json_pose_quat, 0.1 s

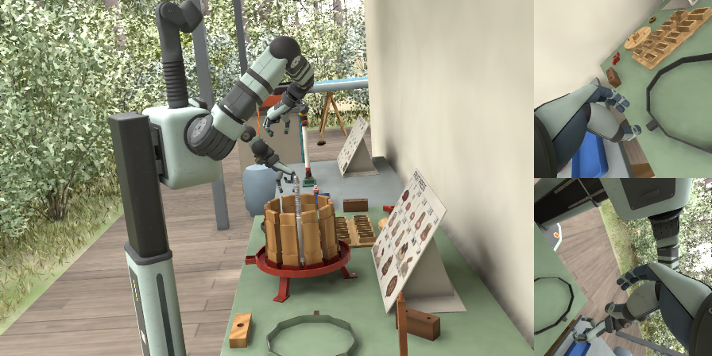R 404 46 383, 22 37 -90, -87 50 0, 36, tips 12 15 104, 19 64 105, 6 63 105, -8 34 55. L 527 253 111, -10 -15 -98, -86 50 1, 36, tips 13 -15 105, 20 -63 105, 5 -63 105, -9 -33 55. Base. Camera -444 -1603 686, 42 88 -24, 89 -45 -10
{"right": {"position": [0.404, 0.046, 0.383], "rotation": [0.192, -0.488, 0.845, 0.109], "gripper": 0.036, "thumb": [0.012, 0.015, 0.104], "index": [0.019, 0.064, 0.105], "middle": [0.006, 0.063, 0.105], "ring": [-0.008, 0.034, 0.055]}, "left": {"position": [0.527, 0.253, 0.111], "rotation": [0.080, 0.497, -0.863, 0.040], "gripper": 0.036, "thumb": [0.013, -0.015, 0.105], "index": [0.020, -0.063, 0.105], "middle": [0.005, -0.063, 0.105], "ring": [-0.009, -0.033, 0.055]}, "base": [0.000, 0.000, 0.000]}

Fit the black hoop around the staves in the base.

{"right": {"position": [0.405, 0.046, 0.378], "thumb": [0.013, 0.015, 0.104], "index": [0.019, 0.063, 0.105]}, "left": {"position": [0.525, 0.252, 0.110], "ring": [-0.009, -0.034, 0.054]}}
